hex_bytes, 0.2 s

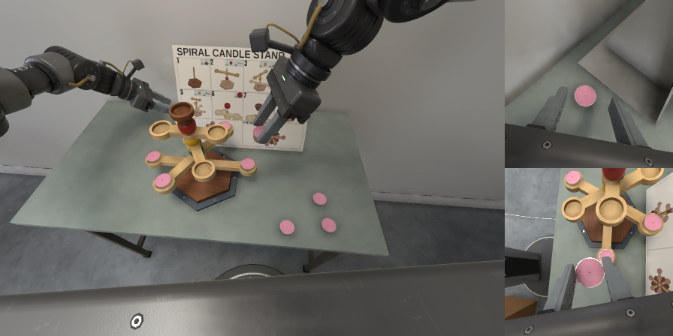R 19 280 289, -49 87 -9, -18 0 98, 36. L -304 459 590, 64 71 29, 42 -1 -91, 56. Base. Head -4 55. Camera 1269, 0 82 57, 100 0 0

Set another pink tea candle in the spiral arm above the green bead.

95277F9BC800800800C2E7FF7FD80780C7F88017D0800800800800800
